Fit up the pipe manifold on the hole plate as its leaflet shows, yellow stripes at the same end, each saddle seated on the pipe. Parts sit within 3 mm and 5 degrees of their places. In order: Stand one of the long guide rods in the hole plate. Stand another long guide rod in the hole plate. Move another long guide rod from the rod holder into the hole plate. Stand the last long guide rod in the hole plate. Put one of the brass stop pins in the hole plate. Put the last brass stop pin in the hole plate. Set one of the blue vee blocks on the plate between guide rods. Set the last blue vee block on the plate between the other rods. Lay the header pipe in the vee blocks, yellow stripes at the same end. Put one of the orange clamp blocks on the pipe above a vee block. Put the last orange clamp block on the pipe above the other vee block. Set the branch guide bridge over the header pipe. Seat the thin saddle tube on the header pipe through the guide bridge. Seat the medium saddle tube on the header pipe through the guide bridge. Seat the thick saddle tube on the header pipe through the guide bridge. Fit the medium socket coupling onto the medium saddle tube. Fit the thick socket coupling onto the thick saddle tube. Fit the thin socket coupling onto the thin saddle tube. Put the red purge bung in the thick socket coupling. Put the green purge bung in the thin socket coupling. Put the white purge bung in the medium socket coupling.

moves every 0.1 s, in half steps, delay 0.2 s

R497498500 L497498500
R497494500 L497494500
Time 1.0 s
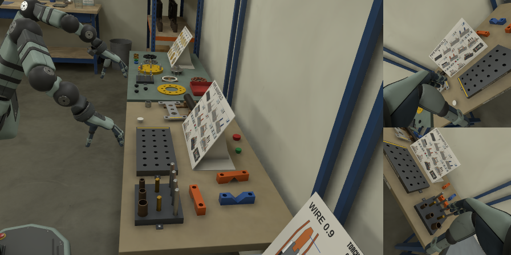C527 R439632474499600500594501535081t513490603i518589604m503590605r489590602e376557503 L425615587500600500407500464081t513510603i518411604m503411605r489410602e339557604

R497484500e503486500 L497484500e503486500
R497468500e503470500 L497470500e504470501
R497454500e501458501 L497454500e503458500
R497444500e497456500 L496446502e500456497
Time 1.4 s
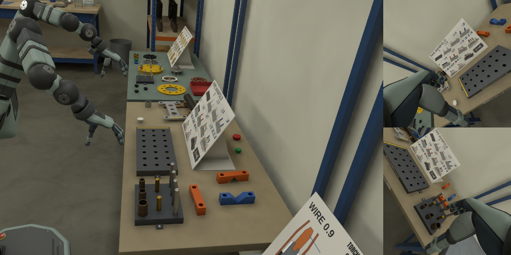C527 R439628474499600500594501535081t513490603i518589604m503590605r489590602e376554503 L425612587500600500407500465081t513510603i518411604m503411605r489410602e339554604

R497448500e497456500 L496448502e500456497
R497452500e500458500 L497452500e501458499
R496458502e501460501 L497456500e504460498
R499458501e501460501 L497458500e503460500
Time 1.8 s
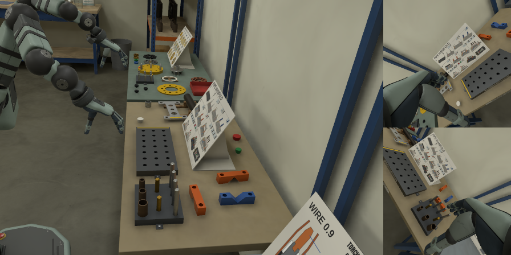C527 R439618474499600500594501535081t513490603i518589604m503590605r489590602e375545503 L425601587500600500407500464081t513510603i518411604m503411605r489410602e338545604

R499458501e503460500 L497460500e503460500
R497458500e503460500 L497458500e503460500
R496458499e504460501 L497458500e503460500
R497458500e504460501 L497458500e504460501
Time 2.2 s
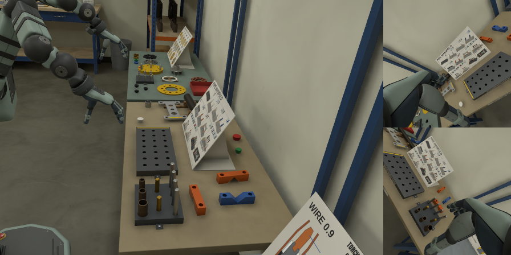C527 R439608474499600500594501535081t513490603i518589604m503590605r489590602e375536503 L425591587500600500407500465081t513510603i518411604m503411605r489410602e338536604

R497462500e504460501 L497462500e504460501
R497472500e508462500 L497472500e507462504
R497484500
L499496501
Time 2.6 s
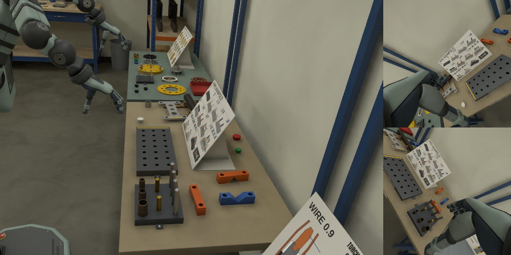C527 R439601474499600500594501535081t513490603i518589604m503590605r489590602e376528503 L425585587500600500407500465081t513510603i518411604m503411605r489410602e339528604

hold
hold
hold
R496498502
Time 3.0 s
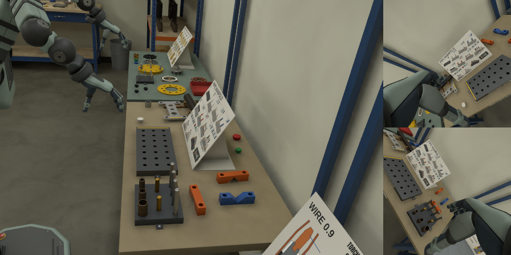C527 R439601474499600500594501535081t513490603i518589604m503590605r489590602e376527503 L425585587500600500407500465081t513510603i518411604m503411605r489410602e339527604

Rr500499500
Ri501500500m501500500r500485501
Ri502500500r501459492
Rm502500500r502448467
Rr502464457
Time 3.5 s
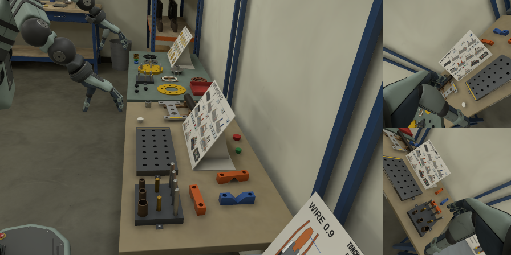C527 R439601474499600500594501535081t513490603i518589604m504590605r490579603e376527503 L425585587500600500407500465081t513510603i518411604m503411605r489410602e339527604

Rr502486467
hold
Rr500499494
Rr500500496
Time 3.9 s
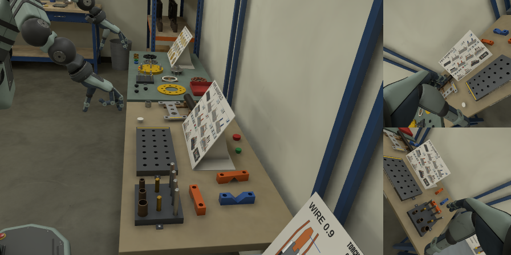C527 R439601474499600500594501535081t513490603i520589604m505590605r492534560e376527503 L425585587500600500407500465081t513510603i518411604m503411605r489410602e339527604

R497498500 B505501497
Rr500501499 B515502490
B526504482
B536505476
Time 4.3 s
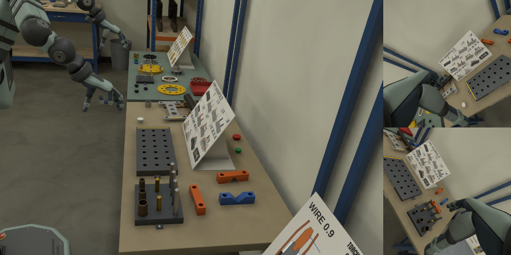C527 R439601473499600500594501534081t513489603i520589604m505590605r492533556e378527504 L425584586500600500406500465081t513510603i518411604m503411605r489410602e342527605

B544507471
B550507468
B551507467
B550507467
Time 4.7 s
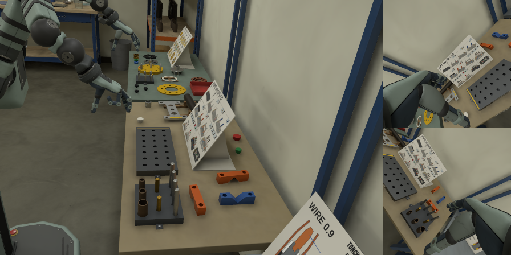C527 R452601472499600500596501526081t513489603i520589604m505590605r492534556e391527507 L448585586500600500404500473081t513510603i518411604m503411605r489410602e364527610

B546506469
L491496498 B539505474
B530504480
B520503486
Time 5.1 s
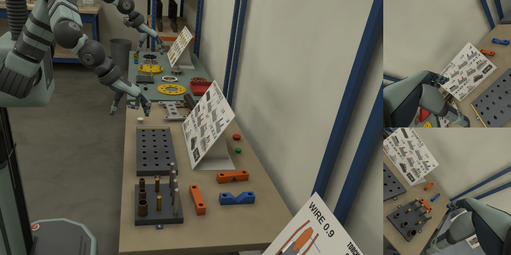C527 R462602469499600500598501518081t513489603i520589604m505590605r492534556e406527508 L468585582500600500402500481081t513510603i518411604m503411605r489410602e387527614

B509502494
hold
hold
hold
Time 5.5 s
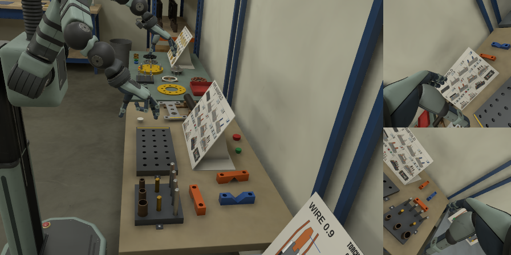C527 R467602467499600501599501515081t513489603i520589604m505590605r492534556e410526509 L476585580500600500401500484081t513510603i518411604m503411605r489410602e394527615

hold
hold
hold
hold
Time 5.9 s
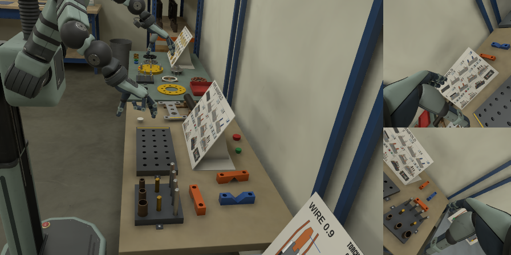C527 R466601467499600501599501515081t513489603i520589604m505590605r492534556e410527509 L475585580500600500401500484081t513510603i518411604m503411605r489410602e395527615

hold
hold
hold
R512518516t500503501i500494501m500497500 L487512526500496500500
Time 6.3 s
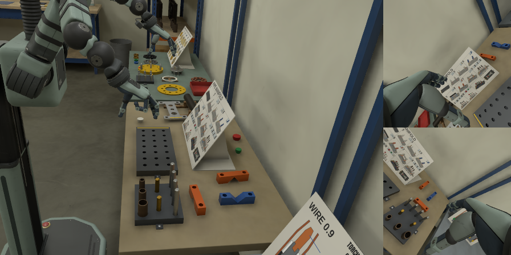C527 R466601467499600501599501515081t513489603i520589604m505590605r492534556e410527509 L475585580500600500401500484081t513510603i518411604m503411605r489410602e394527615

R525540534t500507501i500490501m500493500 L475524553500492500500
R536560552t500509501i500489501m500490500 L465534579500490500500
R544568562t500510500i500490500m500489500 L459540595500488500500
R545574563t500510500i500490500m500489500e532530524 L453542598500486500500
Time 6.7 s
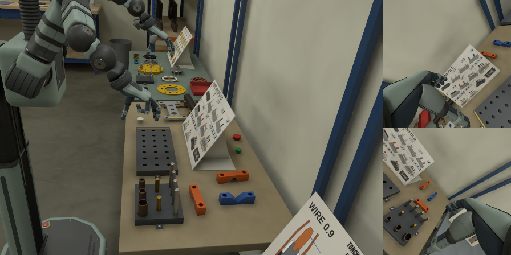C527 R471609472499600501599501515072t513496605i520579606m505583605r492534556e415530512 L471589589500600500402500480081t513510603i518411604m503411605r489410602e391528623

R545576563500500497500t500511500i500490500m500489500e522518509 L452544597500486500500
R545574560t500511500i500489500m500489500e517512496 L452542594500486500500
R546576559t500512500i500490500m500489500e524516489 L453542593500486500500
R545576558t500511500i500495500m500495500e531522487 L454542594500486500500
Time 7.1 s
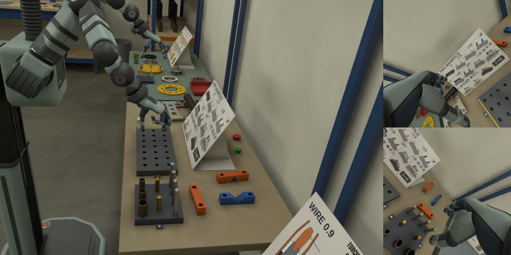C527 R479623484499600500599501515049t513507605i520568606m505570605r492534556e420535515 L463597607500600500404500472081t513510603i518411604m503411605r489410602e383531638

R543578556t500503500i500496500m500495500e539532490 L456544595501486501500e466550575
R540582551t500503500m500496500e545544495 L456544595501486501500e468564576
R534586545500502497500t500502499i500497499m500498499e550556505 L456544595501486501500e462568571
R523578532t501511498i500494499m500495499r500500498e546556509 L453542595500486500500
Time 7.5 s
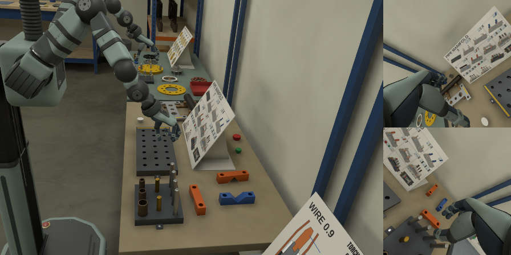C527 R489639496499600500599501515031t513517605i520560606m505562605r492534556e427541513 L454607627500600499407500462081t513510603i518411604m503411605r489410602e375542654

R511562515t500501500i500501500m500499500r499500500e536548508 L453540593500486500500
R503536503t500504500i500499500m500497500r500500499 L453542593501486499500
Rt499496501i500503501m500501501r500500501 L454548591503486500500
Ri500502500 L458556584501488501500
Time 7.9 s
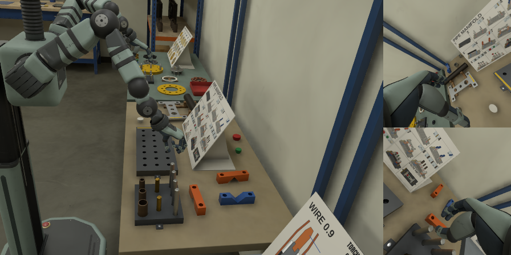C527 R494655502500600500599500514023t513522604i520557605m505558605r491534555e434550514 L443617650500600499412500452081t513510603i518411604m503411605r489410602e364558667

L463566575501490501500
Rm500501500 L474568552500492500500
L483562530500494500500
L491536510
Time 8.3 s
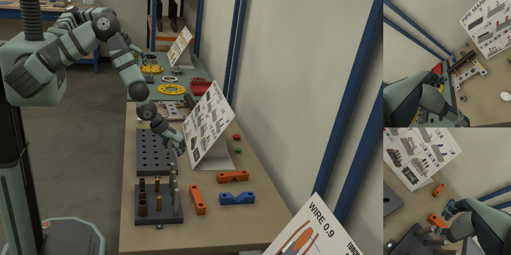C527 R493655502500600500599500514026t512520605i520559605m505559606r492534556e434550514 L437629664500600499416500446081t513510603i518411604m503411605r489410602e356582674

hold
hold
L497496497
hold
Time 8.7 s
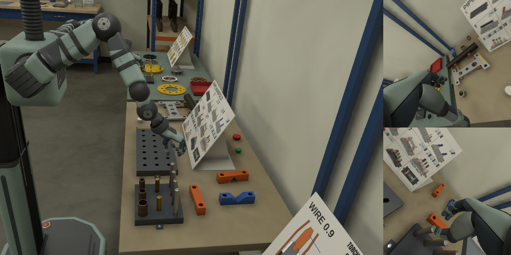C527 R494655502500600500599500514027t512520605i520559605m505559605r492534556e434550514 L435635666500600499417500445081t513510603i518411604m503411605r489410602e355588674

hold
R497498500
hold
hold
